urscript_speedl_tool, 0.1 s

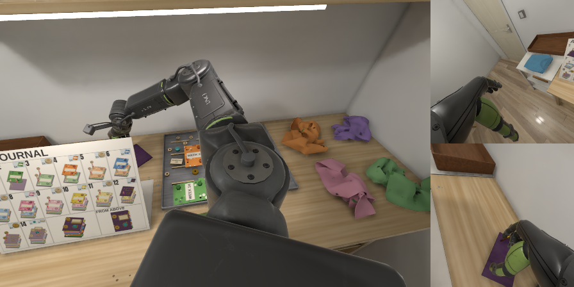R -373 561 516, 4 98 -21, -72 17 67, 43, tips 15 7 124, 15 86 125, 6 44 74, -10 40 66, -22 39 59. L -516 98 -174, 0 100 0, 97 0 -26, 96, tips 15 12 123, 21 -106 124, 4 -106 125, -13 -107 122, -28 -104 102. Base. Head -75 45. Camera 621, 0 70 71, 100 0 0

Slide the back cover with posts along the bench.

speedl(in_tool([-0.071, -0.015, -0.006, 0.03, -0.04, -0.25]), a=5) # right
rq_move(142) # right
set_thumb([0.000, 0.000, 0.000]) # right
set_index([0.000, 0.000, 0.000]) # right
set_middle([0.000, 0.000, 0.000]) # right
set_ring([0.000, 0.000, 0.000]) # right
set_little([0.000, 0.000, 0.000]) # right
speedl(in_tool([0.000, 0.000, 0.000, 0.00, 0.00, 0.00]), a=5) # left
rq_move(0) # left
set_thumb([0.000, 0.000, 0.000]) # left
set_index([0.000, 0.000, 0.000]) # left
set_middle([0.000, 0.000, 0.000]) # left
set_ring([0.000, 0.000, 0.000]) # left
set_little([0.000, 0.000, 0.000]) # left
set_base([0.000, 0.000, 0.00])
set_head([0.00, 0.00])
